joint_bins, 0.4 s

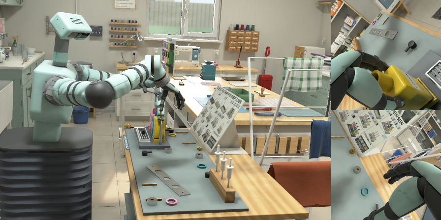R joints 71 85 -41 115 110 -85 56, 494 -265 273, 0 0 -100, 94 34 0, 74, tips 12 -4 105, 20 83 105, 5 82 105. L joints 72 41 -49 91 119 -85 -10, 502 39 146, 2 0 -100, 2 100 0, 45, tips 13 -11 104, 20 -68 105, 5 -68 106. Torso joints 248. Base. Camera 198 -1735 631, 18 95 -24, 98 -17 5

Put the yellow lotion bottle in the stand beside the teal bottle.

128 128 128 128 128 128 128 232 128 128 128 128 128 128 128 128 128 122 126 127 127 122 132 123 94 128 128 128 128 128 128 128 128 128 128 128 128 128
